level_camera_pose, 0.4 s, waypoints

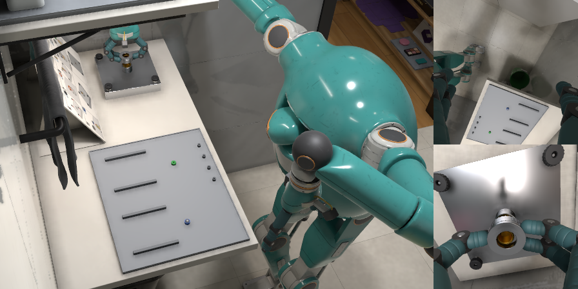R -211 1270 1524, 0 100 1, -99 0 -16, 34, tips 0 -26 129, 12 25 130, -12 25 130. L 222 1030 728, 1 100 0, -76 1 -65, 126, tips 0 75 145, 12 -74 147, -12 -74 147. Base. Camera 1350, 5 74 68, 100 -6 0
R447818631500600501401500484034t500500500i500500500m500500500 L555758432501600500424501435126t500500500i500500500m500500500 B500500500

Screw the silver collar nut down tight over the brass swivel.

R447820631500600501401500484020t500506497i500494498m500494498
